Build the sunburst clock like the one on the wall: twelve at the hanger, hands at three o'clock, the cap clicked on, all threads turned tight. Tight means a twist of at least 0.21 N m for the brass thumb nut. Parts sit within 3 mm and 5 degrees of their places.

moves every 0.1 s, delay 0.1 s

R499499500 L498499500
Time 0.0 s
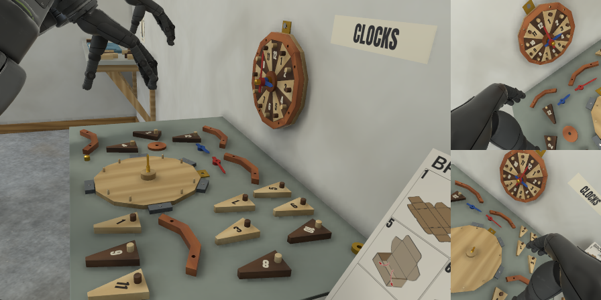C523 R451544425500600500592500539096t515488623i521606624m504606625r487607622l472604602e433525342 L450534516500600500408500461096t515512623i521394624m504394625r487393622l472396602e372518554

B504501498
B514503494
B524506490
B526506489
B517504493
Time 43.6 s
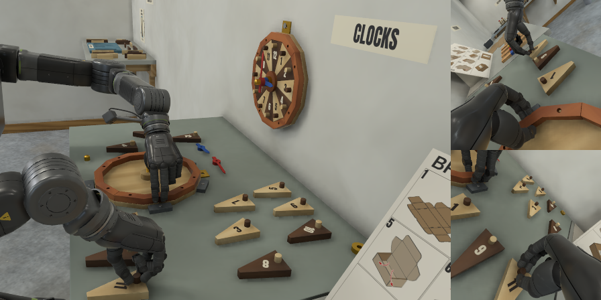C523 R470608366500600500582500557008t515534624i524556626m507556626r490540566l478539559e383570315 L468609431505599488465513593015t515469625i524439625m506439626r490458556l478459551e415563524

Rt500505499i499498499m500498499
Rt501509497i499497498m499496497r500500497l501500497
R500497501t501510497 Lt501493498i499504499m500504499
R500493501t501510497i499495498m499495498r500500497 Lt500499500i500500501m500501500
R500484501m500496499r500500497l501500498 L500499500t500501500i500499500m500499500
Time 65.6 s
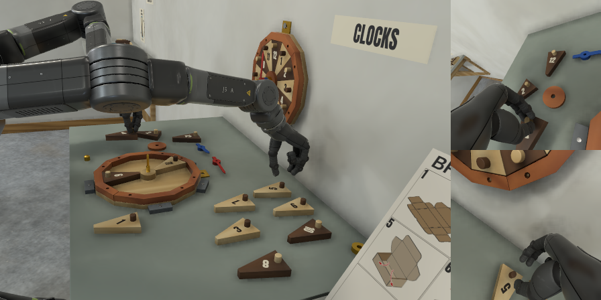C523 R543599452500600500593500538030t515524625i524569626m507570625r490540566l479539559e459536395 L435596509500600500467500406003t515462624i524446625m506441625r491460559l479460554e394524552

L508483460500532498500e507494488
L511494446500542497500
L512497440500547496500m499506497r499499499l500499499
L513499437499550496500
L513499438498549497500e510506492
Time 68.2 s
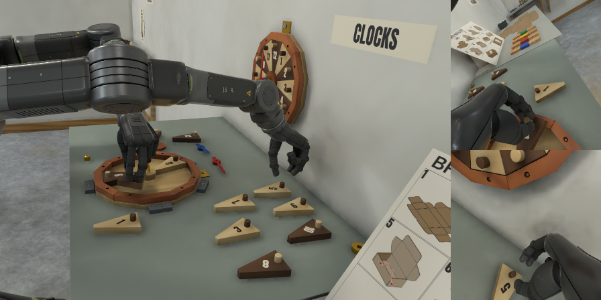C523 R543600452500600500593500538030t515524625i524569626m507570625r490540566l479539559e459536395 L452598433495599488441507581003t515462624i524446625m506442625r490457556l478459551e412539531

L499506503
L499503504502500500500
L499501505503500499500
L500500504503500499500
L499500503503500499500
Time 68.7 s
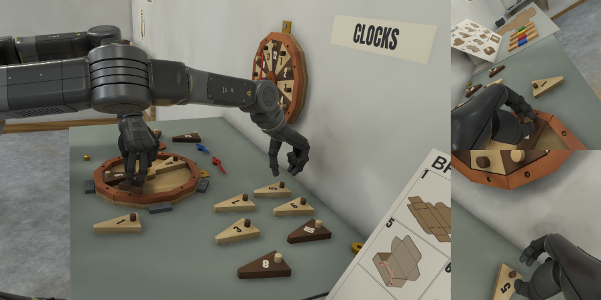C523 R543600452500600500593500538030t515524625i524569626m507570625r490540566l479539559e459536395 L453601435495599491441504581003t515462624i524446625m506442625r490457556l478459551e412540531

L499503502504500500500
L499506500505500499500
L499509498506500499500
L498510498506500499500
L498506499504500499500
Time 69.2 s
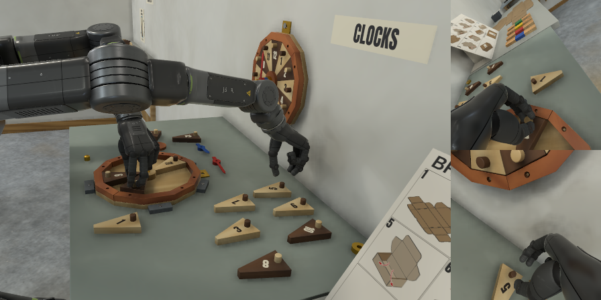C523 R543600452500600500593500538030t515524625i524569626m507570625r490540566l479539559e459536395 L453603435496600498441499581003t515462624i524446625m506442625r490457556l478459551e413539528

L498502500502500499500
hold
hold
hold
hold
hold
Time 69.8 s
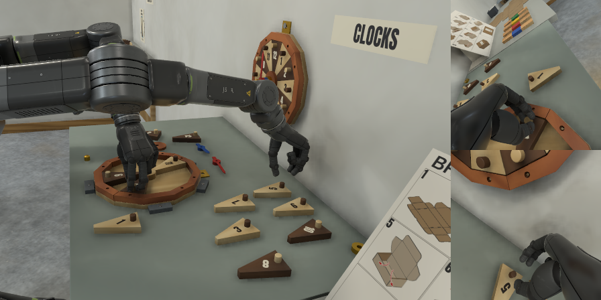C523 R543600452500600500593500538030t515524625i524569626m507570625r490540566l479539559e459536395 L453605435497600502441496581003t515462624i524447625m506442625r490457556l478459551e414538526

L498499500
hold
L498500500
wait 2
R498505501t500506500i500494500m500495500
R497511502
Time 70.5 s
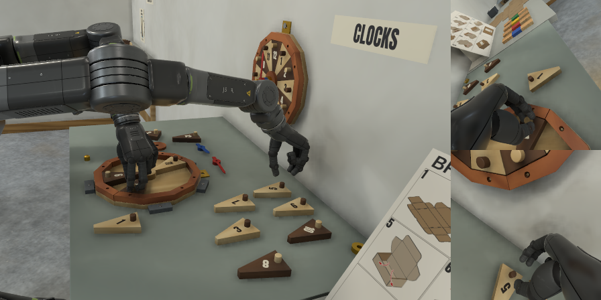C523 R543600452500600500593500538030t515524625i524569626m507570625r490540566l479539559e459536395 L452605435497600502441497581003t515462624i524447625m505442625r490457556l478459551e414538526

R497516502i500494500m500495500e502514500
R498516501501501499500t500505500i500494500m500494500e503514499
R498514500t500504500i500494500m500495500
R498508500t500505500i500494500m500494500
R499503501t500505500i500494500m500494500
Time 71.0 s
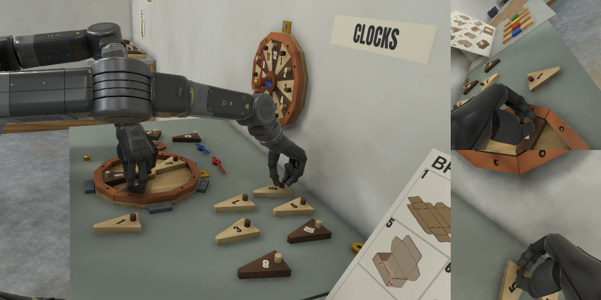C523 R542607453500600501593500537012t515533625i524559626m507561626r490540566l479539559e460540395 L452605435497600502441496581003t515462624i524447625m505442625r490457556l478459551e414538526

R499500501t500505500i500494500m500494500
Rt500501500i500494500m500494500
Rt500505498i499498498m499498498
Rt501510496i499497497m499497497r500500497l500500498
Rt501512496i499498498
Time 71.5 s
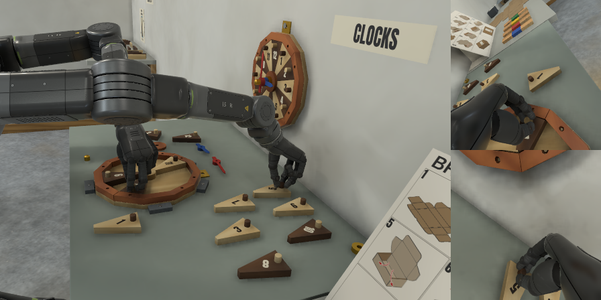C523 R542608453500600500593500537005t515534625i524553626m506556626r490540566l479539559e460541395 L452605435497600502441496581003t515462624i524447625m505442625r490457556l478459551e414538526

Ri499497499m500496498r500500497l501500497
Rt500508498i499496499m500494498r500500497l501501497
Rr500500497
R498497501r500500497l500500498
R498497502m500495498r500500497l500500498
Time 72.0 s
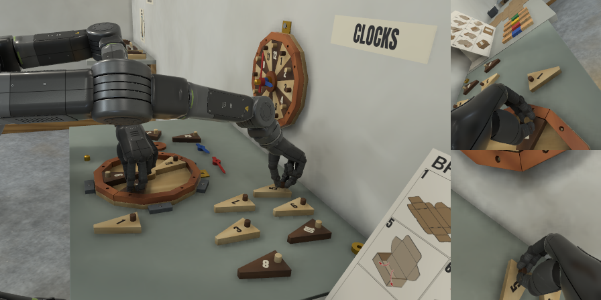C523 R542608453500600501593500537004t515536624i524554625m506557625r490540561l479540555e460541395 L452605435497600502441496581003t515462624i524447625m505442625r490457556l478459551e414538526

hold
Rr500501497l500501498
hold
hold
R498494500t500509497r499501499l500501499 L498499501t500495499i500501500m500503499
R498487500 Lt500499500i500501500m500501500
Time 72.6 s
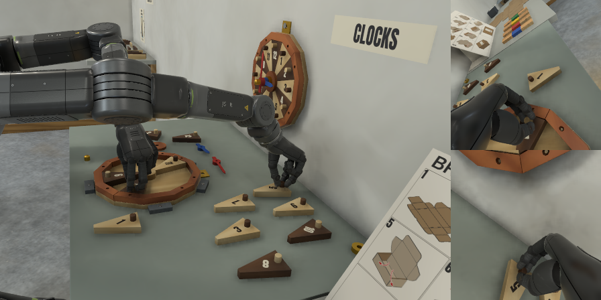C523 R542608453500600500593500537004t515536624i524554625m506557626r490541557l479540552e460541395 L452605435497600502441496581003t515462624i524447625m505442625r490457556l478459551e414538526

R498473500500499500500 Lt500501500i500499500m500499500
R494464500500496500500r500501499l500501499 L499498500t500502500i500498500m500498500
R483466499500484500500 L499496500t500502500i500497500m500498500
R470476497500471499500 L499492501t500503500i500497500m500497500
R460487494501460499500e495504455 L498486502t500508500i500490500m500492500r500501502l500501502e498492501
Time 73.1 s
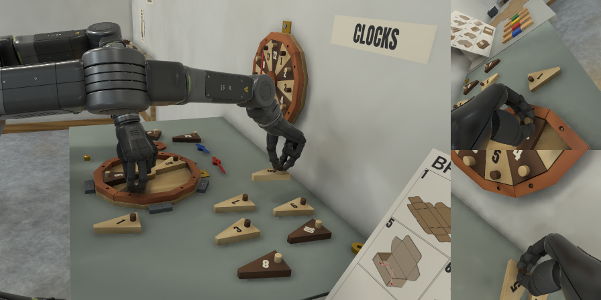C523 R538595453500600500587499549004t515536624i524554625m506557626r490542556l478542551e459535390 L452605435497600502441496581008t515465625i524444625m505439625r490457556l478459551e414538526

R454494493501454499500e494513457 L497482507500499500500t500512500i500486500m500488500r500502506l500502505e495488507
R450499493501450499500e495520465 L493483523500497500500m501491500r500501505l500501504e489488522
R450500494502449500500e496523475 L489488542499494500500i500493500m501497500r500501503e481490537
R450500495502449500500e498521485 L485490558499492499500r500500502l500500502e472491549
R450499495502449501500e499518493 L483490565499492499500m500501500e464492552
